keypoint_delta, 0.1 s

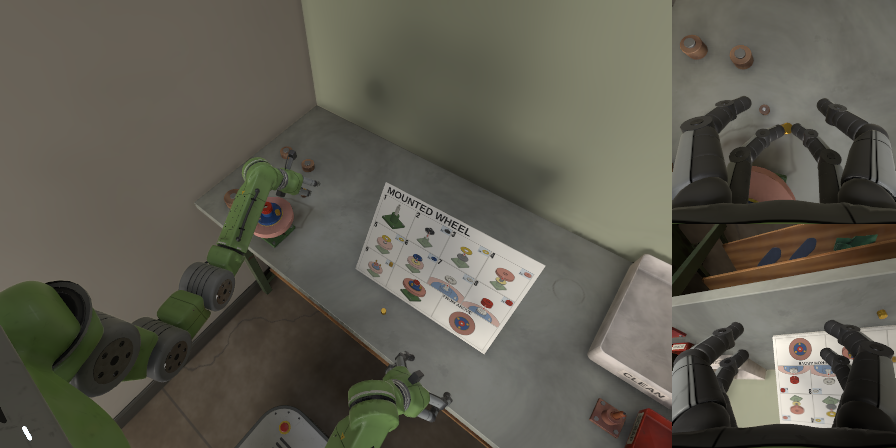R 120 896 176, 46 83 32, -62 5 78, 90, tips 19 -53 146, 18 53 146, -18 53 147, -18 -53 147. L -181 900 782, 31 79 53, 87 0 -49, 73, tips 18 44 146, 18 -45 147, -18 -6 146, -18 17 150. Base. Camera 1017, -7 82 57, 100 8 0

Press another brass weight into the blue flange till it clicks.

R501500499500501500500500500t500500500i500501500m500500500r500501500 L501499499496500502504500497t500500500i500500500m500514493r500485495
